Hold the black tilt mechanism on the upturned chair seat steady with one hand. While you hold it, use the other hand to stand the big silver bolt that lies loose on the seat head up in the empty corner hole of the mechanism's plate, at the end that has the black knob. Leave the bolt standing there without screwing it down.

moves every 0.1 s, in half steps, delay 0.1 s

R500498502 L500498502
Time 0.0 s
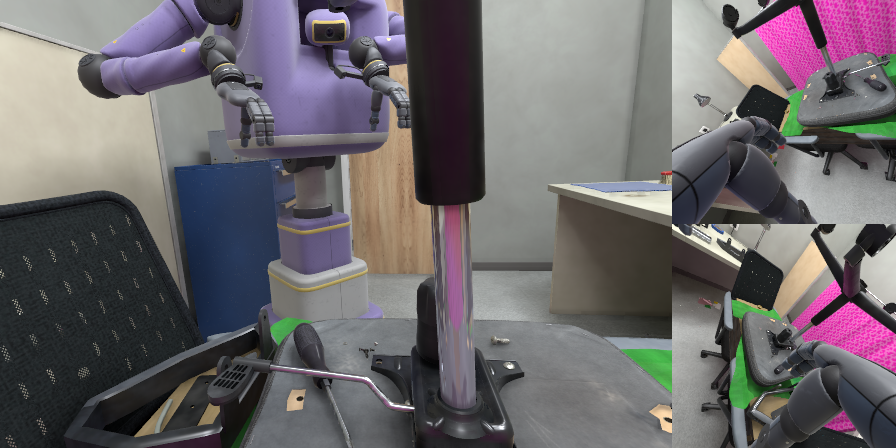C512 R461495424499600500557501418082t517489604i526592607m507592607e373454459 L532490456501600500442500581083t517511604i526408607m507408607e587436506

R500500502 L500502502e499512504
R500508502e503520507 L500510502e498542514
R499520504e504536513 L501520504e496566522
R501532504e504546511 L501532504e494580521
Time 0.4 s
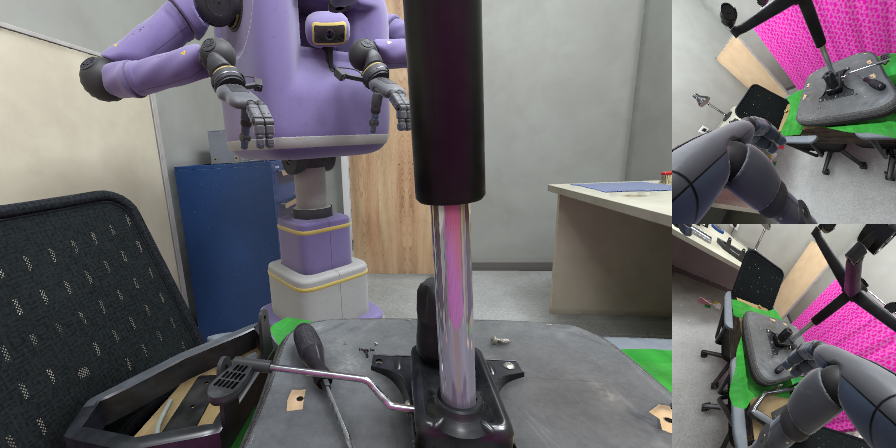C512 R461497424499600501557501418082t517489604i526592607m507592607e373455459 L532492456501600501442500581083t517511604i526408607m507408607e587440507

R502542502e508554513 L502542502e492586521
R500552500e513570531 L502550502e490590523
R500550500e512566528 L502548502e491582519
R500546502500500502500e507552509 L502542502e492572513
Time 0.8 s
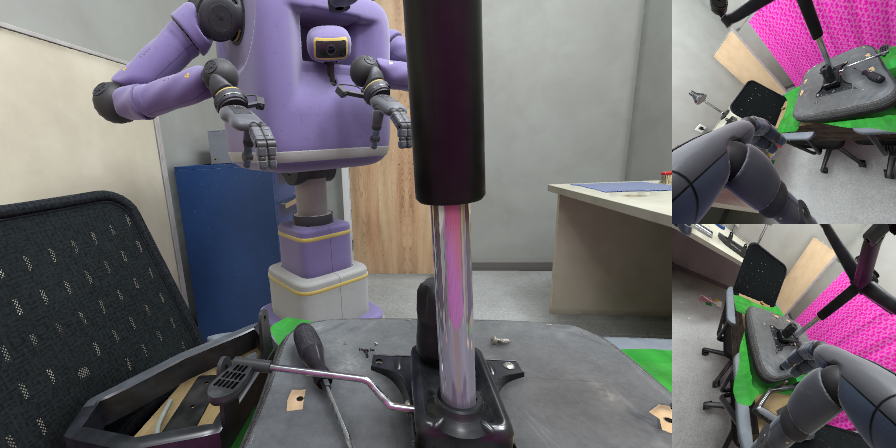C512 R461509424499600501557501418082t517489604i526592607m507592607e375470465 L532503456501600501442500582083t517511604i526408607m507408607e585462513

R500542502502500502500e504542499 L500538502e492564509
R502540502e503540496 L500536502e493560507
R502540502e503540496 L500536502e493560507
R500544502502500500500e503540496 L499540504e492564509
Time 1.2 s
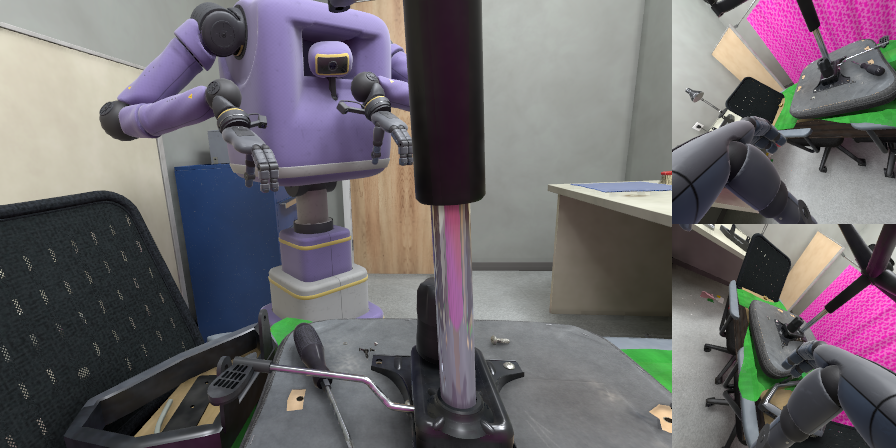C512 R461517424498600502557502418082t517489604i526592607m507592607e376477465 L533511456501600501442500582083t517511604i526408607m507408607e583473514

R500542502e503540496 L500538502e493562507
R500542502502500502500e503540494 L500538502e493562507
R502544502e505542495 L500538502e491562507
R502546502502500502500e505542495 L499540504e490564509
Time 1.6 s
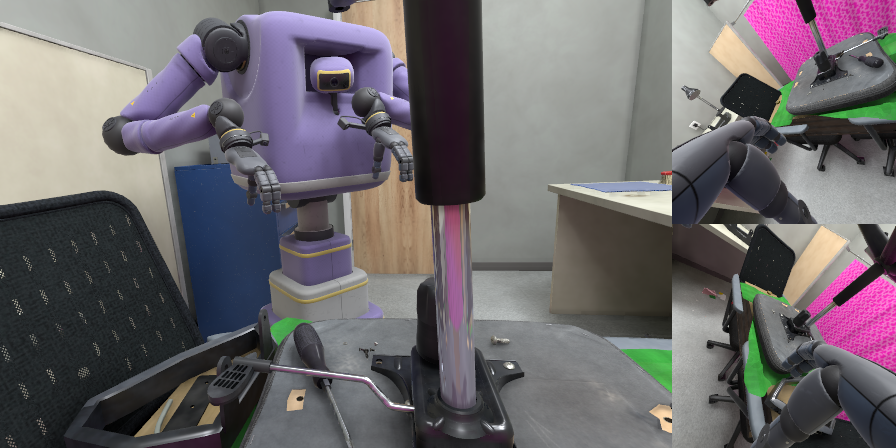C512 R461528424497600503557504418082t517489604i526592607m507592607e376488464 L532521456501600501442500582083t517511604i526408607m507408607e581490516

R500542502e503540494 L502538502e491562507
R500542502502500502500e503540494 L502538502e491564507
R500546500e505542495 L500538502e487566508
R502546500502500500500e505542495 L500538502e484566510
